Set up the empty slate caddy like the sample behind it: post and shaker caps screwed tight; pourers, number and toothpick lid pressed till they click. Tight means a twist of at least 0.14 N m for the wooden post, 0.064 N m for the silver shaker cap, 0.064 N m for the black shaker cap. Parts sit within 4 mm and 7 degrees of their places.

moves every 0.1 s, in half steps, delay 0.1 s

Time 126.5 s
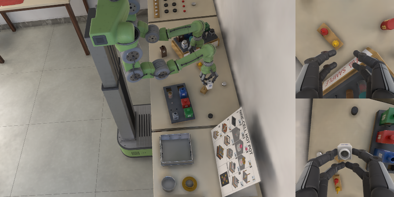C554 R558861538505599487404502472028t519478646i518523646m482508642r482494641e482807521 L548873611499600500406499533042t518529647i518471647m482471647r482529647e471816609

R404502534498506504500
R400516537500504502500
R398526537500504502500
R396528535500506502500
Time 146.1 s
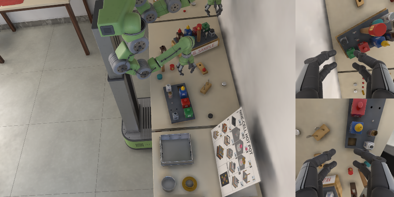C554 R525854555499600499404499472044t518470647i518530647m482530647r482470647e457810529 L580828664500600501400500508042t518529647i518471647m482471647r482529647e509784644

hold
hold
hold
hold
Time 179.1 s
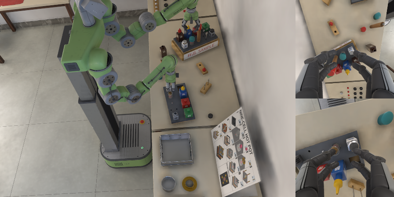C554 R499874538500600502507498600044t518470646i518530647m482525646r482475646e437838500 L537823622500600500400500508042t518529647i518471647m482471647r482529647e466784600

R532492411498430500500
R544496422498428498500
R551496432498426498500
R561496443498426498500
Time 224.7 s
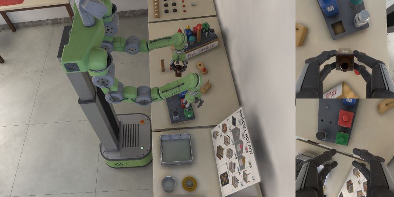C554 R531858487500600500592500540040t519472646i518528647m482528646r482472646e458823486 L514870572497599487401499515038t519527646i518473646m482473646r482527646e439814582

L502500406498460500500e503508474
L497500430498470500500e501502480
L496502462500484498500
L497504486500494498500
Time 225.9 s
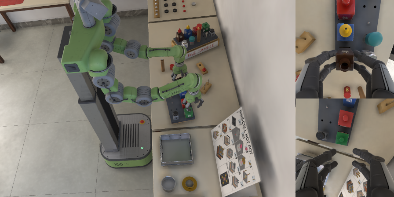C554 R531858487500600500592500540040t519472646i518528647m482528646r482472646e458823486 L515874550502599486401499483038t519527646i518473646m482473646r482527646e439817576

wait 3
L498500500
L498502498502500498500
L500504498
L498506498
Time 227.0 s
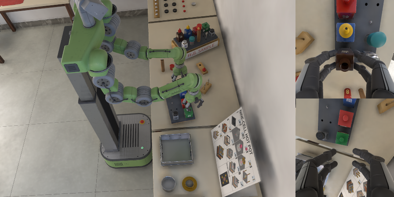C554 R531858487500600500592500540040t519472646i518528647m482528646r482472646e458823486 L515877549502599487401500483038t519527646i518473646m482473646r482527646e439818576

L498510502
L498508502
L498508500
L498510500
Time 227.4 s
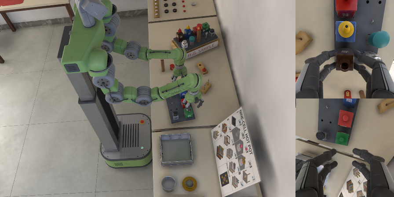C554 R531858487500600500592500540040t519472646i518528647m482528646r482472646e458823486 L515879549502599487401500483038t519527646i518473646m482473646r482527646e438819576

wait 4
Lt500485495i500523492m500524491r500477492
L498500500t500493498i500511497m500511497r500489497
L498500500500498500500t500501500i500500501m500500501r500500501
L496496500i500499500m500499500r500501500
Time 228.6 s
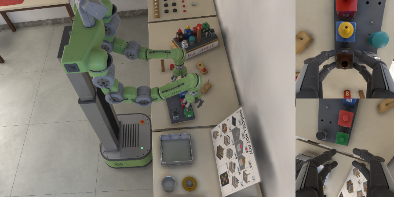C554 R531858487500600500592500540040t519472646i518528647m482528646r482472646e458823486 L515877549503599487401500483044t519530646i518470646m482471647r482530646e438818576

L529458531504492500500i500496500
L548460550504486500500i500497500r500502500
L559480565504484502500
L563502571506482502500
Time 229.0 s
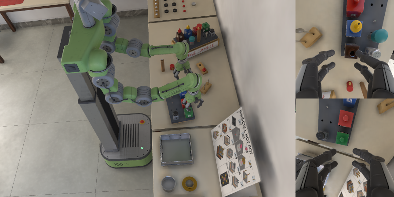C554 R530858487500600500592500540040t519472646i518528647m482528646r482472646e458823486 L521869555503599489403501478052t519534646i518467646m482466647r482534646e444814577

L567516573508482502500
L569522573508482500500
L569526573508482500500
L567526573506482500500
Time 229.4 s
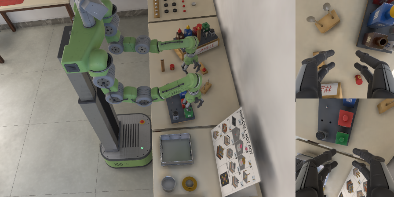C554 R531858487500600500592500540040t519472646i518528647m482528646r482472646e458823486 L536872571502600493406499465053t519535646i518466646m482466647r482534646e458811580

L569526575506482500500
L567526573506482500500
L555522561506484500500
L542518546506488498500
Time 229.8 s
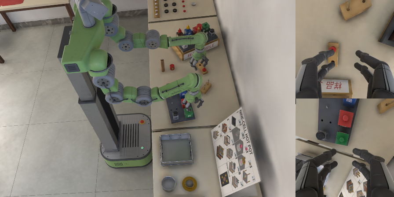C554 R531858487500600500592500540040t519472646i518528647m482528646r482472646e458823486 L551878586500600497412498453053t519535646i518466646m482466647r482534646e474805585

L523512525504494498500
L508508508502498498500
L500508500
L498510500
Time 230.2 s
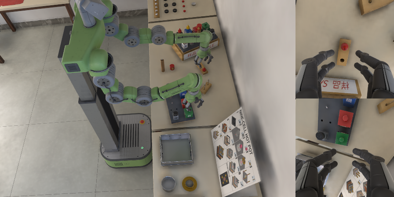C554 R531858488500600500592500540040t519472646i518528647m482528646r482472646e458823486 L558881593499600500415499448053t519535646i518466646m482466647r482534646e482801588

L496508500
L496506500
hold
hold
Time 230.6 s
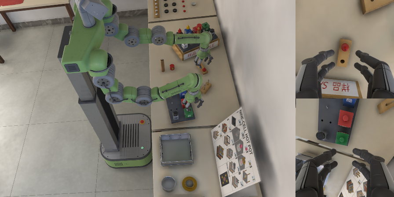C554 R531858487500600500592500540040t519472646i518528647m482528646r482472646e458823486 L558883593500600500415500448053t519535646i518466646m482466647r482534646e482802588

hold
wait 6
L494500498t500495500i500505500m500506499r500495500
L494506496t500489500i500511500m500512500r500489500
L496518496t500489500i500512500m500512500r500488500
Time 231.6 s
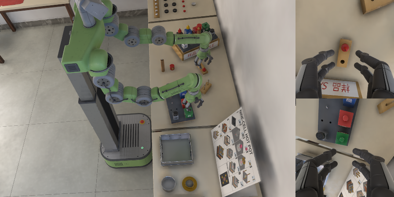C554 R531858487500600500592500540040t519472646i518528647m482528646r482472646e458823486 L558883593500600500415500448048t519532646i518468646m482468646r482532646e482803588

L498530498t500495500i500504500m500503500r500496500
L496530500t500496499i500506498m500506498r500494498
L496520500t500499500i500502500m500503500r500498500
L496508500m500502500r500499500
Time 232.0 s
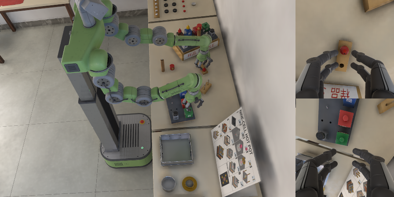C554 R531858487500600500592500540040t519472646i518528647m482528646r482472646e458823486 L558889593500600500415500448032t519524646i518476646m482476646r482524646e484803588

Re504498500 Lt500496499i500506499m500506499r500494499e498512500
Lt500499501i500501501m500501501r500499501
Lt500499500i500502500m500502500r500499500
Lt500500501i500500501m500500501r500500501
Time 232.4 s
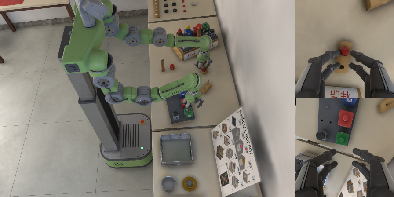C554 R531858487500600500592500540040t519472646i518528647m482528646r482472646e458823486 L557890593500600500415500448024t519521646i518481646m482482646r482519646e483806588

L496498500t500496500i500504500m500505500r500496500
Li500504500
Lt500495500i500505500m500505500r500496500
Lt500496500i500505500m500505500r500496500
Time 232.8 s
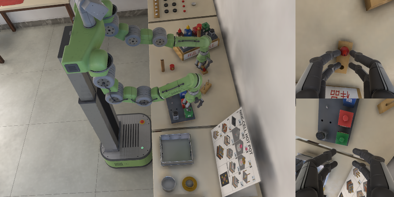C554 R531858487500600500592500540040t519472646i518528647m482528646r482472646e458823486 L558890593500600500415500448020t519518646i518483646m482484647r482518646e483805588

Lt500496500i500505500m500505500r500496500
Lt500495500i500505500m500505500r500496500
Lt500496500i500505500m500505500r500496500
Lt500501500i500500499m500505500r500496500
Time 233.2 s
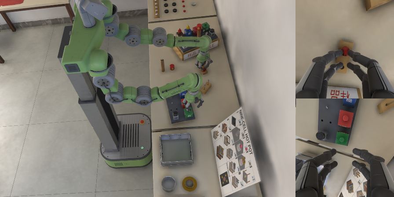C554 R531858487500600500592500540040t519472646i518528647m482528646r482472646e458823486 L558890593500600500415500448010t519513647i518487647m482489647r482513646e483805588

Lt500501500i500500499m500505500r500496500
Lr500496500
Lr500496500
Lr500495500
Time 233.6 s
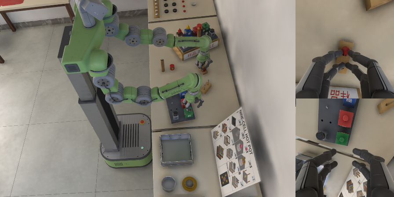C554 R531858487500600500592500540040t519472646i518528647m482528646r482472646e458823486 L558890593500600500415500448011t519514647i518487646m482494647r482508647e483805588

Lt500496499i500504499m500505498r500496499
Lt500492497i500509497m500511495r500491496
Lt500489496i500515494m500517492r500486493
Lt500489495i500516493r500486492
Lm500516492r500485493
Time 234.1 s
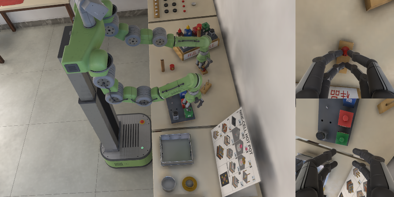C554 R531858487500600500592500540040t519472646i518528647m482528646r482472646e458823486 L558890593500600500415500448007t519512646i518489646m482496647r482507647e483805588

L496498500t500490496i500513495m500516492
L496488500
L494478498r500485493
L486472491
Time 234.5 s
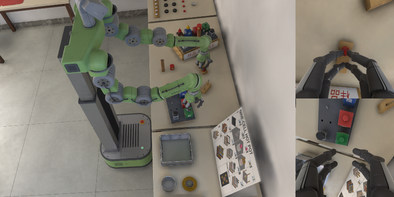C554 R531858487500600500592500540040t519472646i518528647m482528646r482472646e458823486 L558889593500600500415500448005t519511646i518490646m482496647r482507647e483805588

L475468483500502500500
L458464464500506500500e453528482
Re504500500 L438458447500510500500e437536475
L429458439500512500500
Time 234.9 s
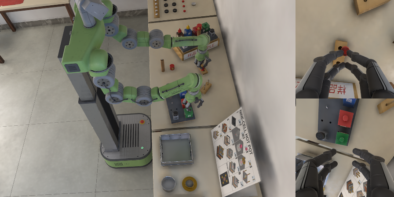C554 R531858488500600500592500540040t519472646i518528647m482528646r482472646e458823486 L553883589500600500414500449005t519511646i518490646m482496647r482507647e476809586

L427458437500512502500
L427460437500512502500
L429460437500512502500
L429460437500512502500
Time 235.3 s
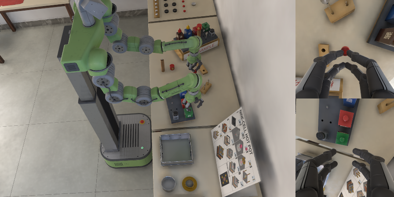C554 R531858487500600500592500540040t519472646i518528647m482528646r482472646e458823486 L538874575501600500410501457005t519511646i518490646m482496647r482507647e460814580

L429458437500512502500
L429460437500512504500
L431462439498512504500
L442470447498510502500
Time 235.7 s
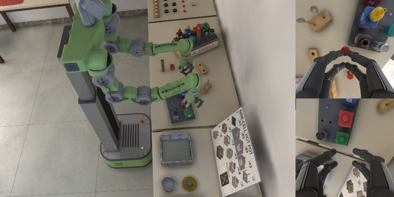C554 R531858487500600500592500540040t519472646i518528647m482528646r482472646e458823486 L523865562501600501406501466005t519511646i518490646m482496647r482507647e447814576

L458480462500506502500
L475492479500504502500
L490500492
L496508498
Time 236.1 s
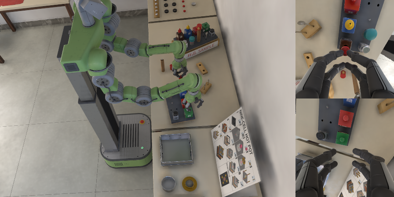C554 R530858487500600500592500540040t519472646i518528647m482528646r482472646e458823486 L514860554501600501404501471005t519511646i518490646m482496647r482507647e440812575

L498512500
L498512502
L498508500
L498506500
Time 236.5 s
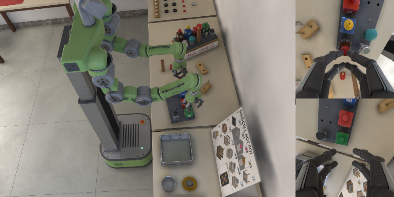C554 R531858487500600500592500540040t519472646i518528647m482528646r482472646e458823486 L514863554500600500404500471005t519511646i518490646m482496647r482507647e440813575

hold
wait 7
L498500502
hold
hold
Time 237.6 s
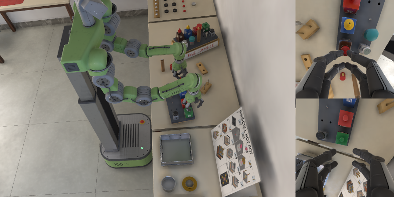C554 R531858487500600500592500540040t519472646i518528647m482528646r482472646e458823486 L514864554500600500404500471005t519511646i518490646m482496647r482507647e440813575

hold
L498500500500500498500
L498502500502500496500
L498504500504500494500
L498506500
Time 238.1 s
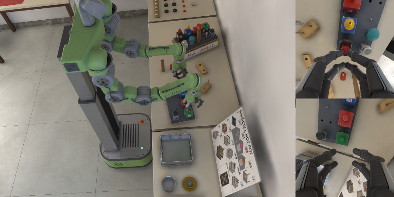C554 R531858487500600500592500540040t519472646i518528647m482528646r482472646e458823486 L514864554502600501404502471005t519511646i518490646m482496647r482507647e439814575

L498508500
L498510502
L500510502
L498510500
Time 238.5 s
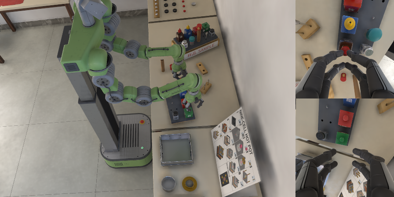C554 R531858487500600500592500540040t519472646i518528647m482528646r482472646e458823486 L514867554503600502404504471005t519511646i518490646m482496647r482507647e439816575

L498506500
hold
L498498500
hold
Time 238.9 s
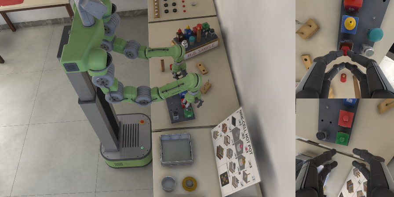C554 R530858487500600500592500540040t519472646i518528647m482528646r482472646e458823486 L514867554504600502404504471005t519511646i518490646m482496647r482507647e439816575

hold
hold
hold
hold
L498504502t500489495i500516492m500518490r500483491
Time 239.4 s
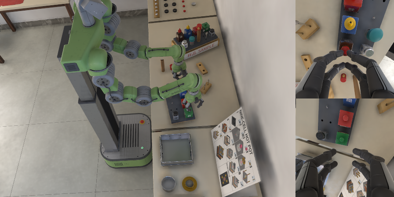C554 R531858487500600500592500540040t519472646i518528647m482528646r482472646e458823486 L514867554503600502404504471005t519511646i518490646m482496647r482507647e439816575

L498508500t500488494i500518491m500520489r500481490
L498512500t500487494r500480490
L498516500
L498522502
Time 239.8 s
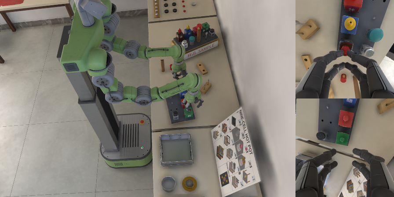C554 R530858487500600500592500540040t519472646i518528647m482528646r482472646e458823486 L514867554504600502404504471005t519511646i518491646m482496646r482507646e439816575

L498526502
L498530500
L496534500
L496534502
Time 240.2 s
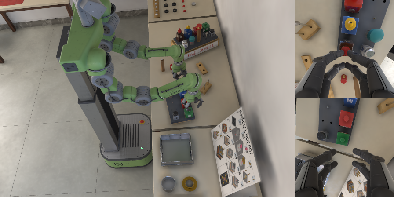C554 R530858487501600500592499540040t519472646i518528647m482528646r482472646e459823486 L514868554505600501404505471005t518511646i518491645m482496646r482507646e439816575

hold
hold
R502498500 L496516502502498502500t500493498i500509497m500511495r500490496
R502494498 L496502502500498500500t500499500i500501500m500501500r500499500
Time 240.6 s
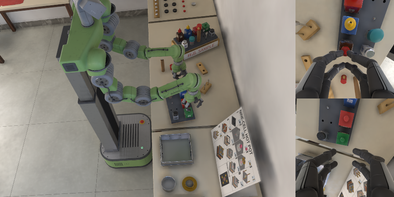C554 R530858487501600500592499540040t519472646i518528647m482528646r482472646e458823486 L514868554505600500404504471005t518511645i518490645m482496647r482507646e438817575

R494486492500502500500 L498500500t500501500i500499500m500499500r500501500
R479480481500506500500 L498498500t500502500i500498500m500498500r500501500
R454478454500514500500 L494486500t500503499i500498499m500498499r500502499
R435480427500524500500 L494472500502502500500t500503500i500498500m500498500r500502500
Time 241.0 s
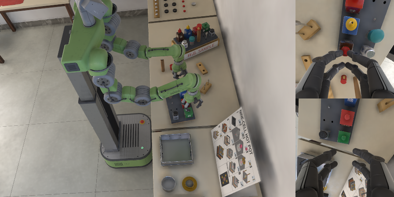C554 R528855484500600500593499537040t519472646i518528647m482528646r482472646e457821485 L515867554504600500405504470009t518513646i518488646m482494647r482509647e438816575

R430482409500528500500 L502468500502504500500t500506501i500494501m500491500r500509500
R439484399500528502500 L514474501502510500500t500505501i500495501m500488500
R449486394500530502500 L544484502506524502500t500503501i500496501
R457488390498530502500 L576490504512538505500
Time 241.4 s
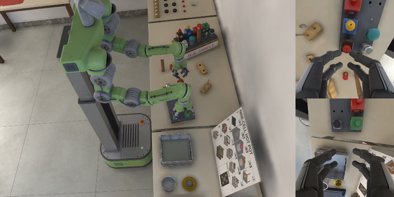C554 R513851462501600501599499515040t519472646i518528647m482528646r482472646e443817477 L518861554504600502402504480020t518519646i518483646m482484647r482517647e443813574

R465488386498530502500 L596496504516548503500i500498501
R469486384498530502500 L604504503518554501500
R471484385498530502500e502460462 L604508503520556499500i500499500e553494484
R471482385498530502500e501466480 L602506505520556497500e583486474
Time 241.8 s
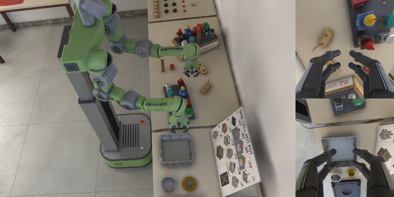C554 R507849440500600500600500495040t519472646i518528647m482528646r482472646e441814472 L537862555503599512401502512021t518519647i518482647m482481647r482518647e459809569

R471482385498530500500 L602508505518556495500
R471484387500528500500 L600508505518554493500
R475482401500524500500 L584508504514546493500
R476488419498522500500 L560510503510534492500
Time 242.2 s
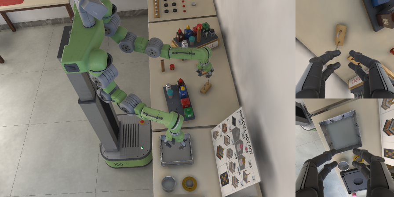C554 R501845416500600501597500474040t519472646i518528647m482528646r482472646e443808462 L559864555512597522413500550021t518519647i518482647m482481647r482518647e475804564

R479490439498516500500e507484470 L534508506504520494500
R484490459498512500500e503482480 L512506505502508496500
R489492481e503490488 L500506504500502496500
Re502500494 L494512502
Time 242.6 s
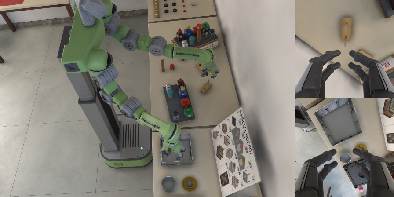C554 R497843403500600501593500463040t519472646i518528647m482528646r482472646e444804454 L566866556517596524420499560021t518519647i518482646m482481647r482518647e481801563

L496508502
L498506502
hold
hold
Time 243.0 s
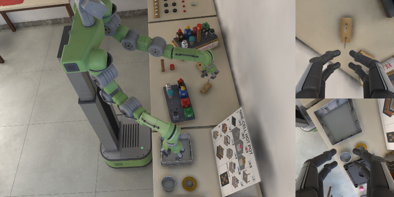C554 R497843403500600500593500463040t519472646i518528647m482528646r482472646e444804454 L566867556518595524420500560021t518519647i518482646m482481647r482518647e480802563

L496500502
hold
R498498502
hold
hold
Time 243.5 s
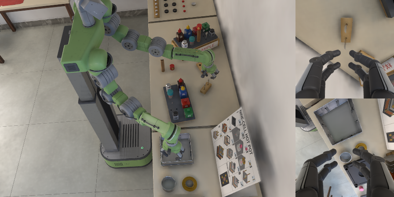C554 R497843403500600500593500464040t519472646i518528647m482528646r482472646e444804454 L566868556518595524420500560021t518519647i518482646m482481647r482518647e480802563

hold
hold
R498496506 L496498504
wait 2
L496496502
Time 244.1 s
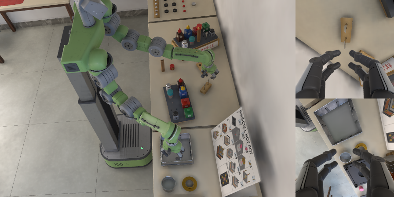C554 R498843404500600500593500464040t519472646i518528647m482528646r482472646e444804454 L566868556518595524420500560021t518519647i518482646m482481647r482518647e480802563

hold
L496502502t500499500m500501500
L496518500
L496534500
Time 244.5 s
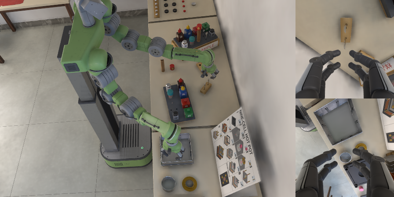C554 R498843404500600500593500464040t519472646i518528647m482528646r482472646e444804454 L566868556518595524420500560021t518518647i518482646m482481647r482518647e480802563

L494534500
L496524502
L496512502
hold
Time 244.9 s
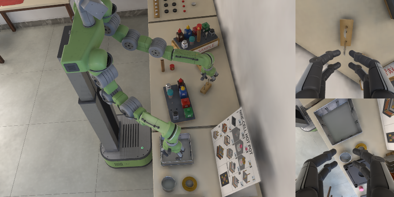C554 R498843404500600500593500464040t519472646i518528647m482528646r482472646e444804454 L566874555518595524420500560020t518518647i518482646m482482647r482518647e481803562

L496498502
hold
Lt500497500i500503500m500503500r500496500
Lt500495500i500505500m500505500r500494500
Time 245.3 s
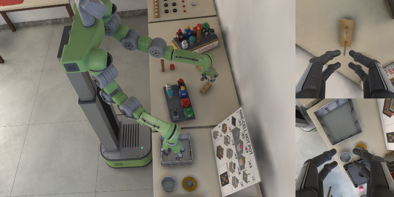C554 R498843404500600500593500464040t519472646i518528647m482528646r482472646e444804454 L565875555518595524420500560020t518518647i518482646m482482647r482518647e481803562

Lt500495500m500505500
Lt500495500i500505500m500505500r500494500
Lt500495500i500505500m500505500r500494500
Lt500495500i500505500m500505500r500494500
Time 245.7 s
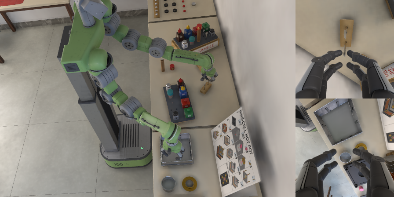C554 R498843404500600500593500464040t519472646i518528647m482528646r482472646e444804454 L565875555518595524420500560010t518512647i518486647m482487647r482512647e481803562

Lt500495500i500505500m500505500r500494500
Lt500497500i500502500m500505500
Lt500498498i500504498m500503498r500496498
Lt500495497i500510496m500508496r500492496
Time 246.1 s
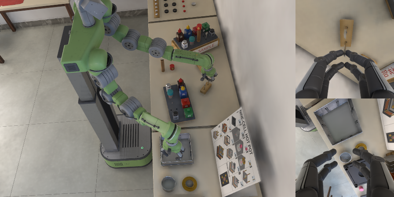C554 R498843404500600500593500464040t519472646i518528647m482528646r482472646e444804454 L565875555518595524420500560003t518508647i518489647m482492647r482506647e481803562

Lt500493496i500511495m500509495r500490494
hold
L498494502
L496482502r500491496
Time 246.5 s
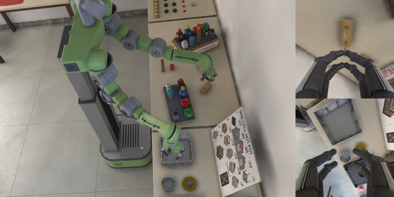C554 R498843404500600500593500464040t519472646i518528647m482528646r482472646e444804454 L565875555518595524420500560001t518508646i518491646m482493646r482505646e481803562

L494468502
L488464501
L478466497500496500500
L449466488500486500500e468528495
